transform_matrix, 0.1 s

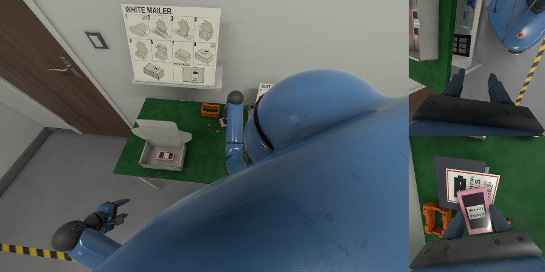R 390 -491 106, 11 -10 -99, -91 39 -14, 55. L 339 219 97, 19 -35 -92, -66 65 -38, 54. Base. Camera 82 -42 800, 39 -32 -86, -63 -77 0
right matrix: -0.400 -0.910 0.107 0.390 -0.915 0.391 -0.099 -0.491 0.048 -0.137 -0.989 0.106; gripper: 0.055
left matrix: -0.729 -0.658 0.188 0.339 -0.677 0.650 -0.346 0.219 0.105 -0.379 -0.919 0.097; gripper: 0.054
base: 0.000 0.000 0.000

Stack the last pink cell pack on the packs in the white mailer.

right matrix: -0.322 -0.937 0.135 0.385 -0.946 0.313 -0.083 -0.436 0.035 -0.154 -0.987 0.102; gripper: 0.050
left matrix: -0.729 -0.658 0.188 0.339 -0.677 0.650 -0.346 0.219 0.106 -0.380 -0.919 0.097
